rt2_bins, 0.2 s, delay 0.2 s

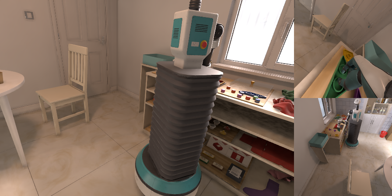R 482 -232 889, 2 1 -100, 87 49 2, 6, tips 15 32 125, 15 61 125, 7 44 68, -10 40 60, -21 40 54. Base. Camera -837 589 1215, 85 -35 -40, -35 -93 7

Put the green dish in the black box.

0 110 110 132 128 128 84 255 128 128 128 128 128 128 128 129 127 127 129 127 128 128 128 128 128 128
